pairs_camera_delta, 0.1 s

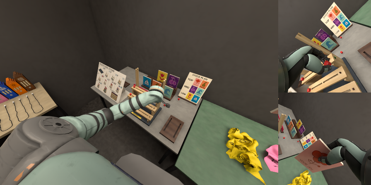R 505 1 234, 4 59 81, 22 -79 57, 3, tips 13 31 105, 21 46 106, 6 47 106. L 135 59 656, -1 63 77, -45 69 -57, 11, tips 13 -28 104, 20 -50 105, 6 -51 105. Base. Head 28 44. Camera 747, -1 -71 -70

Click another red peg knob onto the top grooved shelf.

R: position x=+0 y=+0 z=+0 rotation rx=+0.0 ry=+0.1 rz=-0.1 grip=-3 thumb thumb_x=+0 thumb_y=+4 thumb_z=-1 index index_x=-1 index_y=-2 index_z=-1 middle middle_x=+0 middle_y=-2 middle_z=-1 | L: position x=+0 y=+0 z=+0 grip=-11 thumb thumb_x=+1 thumb_y=-8 thumb_z=-2 index index_x=-1 index_y=+5 index_z=-1 middle middle_x=+0 middle_y=+4 middle_z=-2 | base forward=-5 left=-7 turn_left=+3.4 | head pan=-0.1 tilt=+0.0
